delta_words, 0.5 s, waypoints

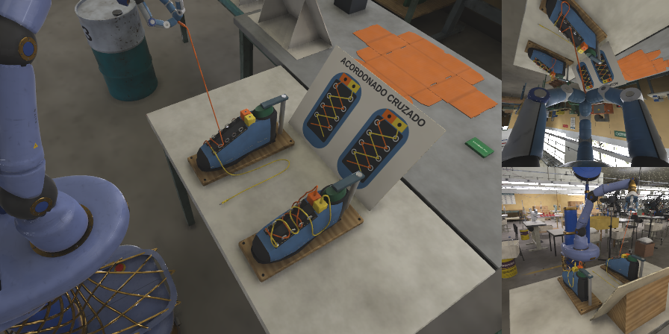R -177 436 786, 62 77 -17, 62 -34 71, 0, tips 0 -9 132, 8 5 132, -5 3 131. Base. Camera 856, 0 79 61, 100 0 0

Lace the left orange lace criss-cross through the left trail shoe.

R left 16 up 97 away 9 ccw 27 tipleft 3 close 1t500505496i494495495m505497496 B500500500
